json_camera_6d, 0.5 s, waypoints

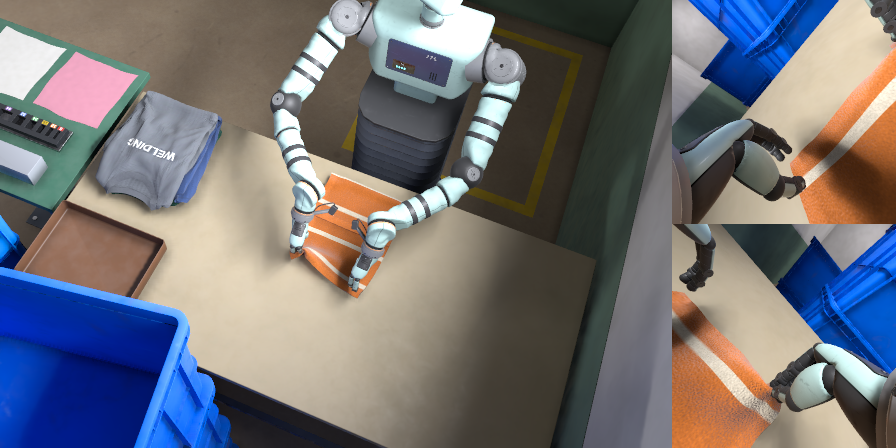R -108 74 1995, -5 47 88, -38 81 -45, 0, tips 13 36 103, 18 42 105, 4 33 102. L 61 161 1981, -5 47 88, 44 -78 44, 32, tips 13 -17 104, 18 -61 106, 3 -62 106. Base. Camera 2671, 5 -47 -88
{"right": {"position": [-0.108, 0.074, 1.995], "rotation": [0.925, 0.354, -0.139, -0.378, 0.810, -0.448], "gripper": 0.000, "thumb": [0.013, 0.036, 0.103], "index": [0.018, 0.042, 0.105], "middle": [0.004, 0.033, 0.102]}, "left": {"position": [0.061, 0.161, 1.981], "rotation": [-0.895, -0.414, 0.169, 0.444, -0.782, 0.438], "gripper": 0.032, "thumb": [0.013, -0.017, 0.104], "index": [0.018, -0.061, 0.106], "middle": [0.003, -0.062, 0.106]}, "base": [0.000, 0.000, 0.000]}

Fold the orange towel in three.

{"right": {"position": [-0.108, 0.074, 1.995], "rotation": [0.925, 0.354, -0.139, -0.378, 0.810, -0.448], "gripper": 0.000, "thumb": [0.016, 0.059, 0.090], "index": [0.014, 0.020, 0.094], "middle": [0.004, 0.030, 0.100]}, "left": {"position": [0.054, 0.174, 1.999], "rotation": [-0.893, -0.416, 0.172, 0.448, -0.781, 0.436], "gripper": 0.030, "thumb": [0.013, -0.018, 0.105], "index": [0.018, -0.061, 0.105], "middle": [0.003, -0.061, 0.105]}, "base": [0.000, 0.000, 0.000]}
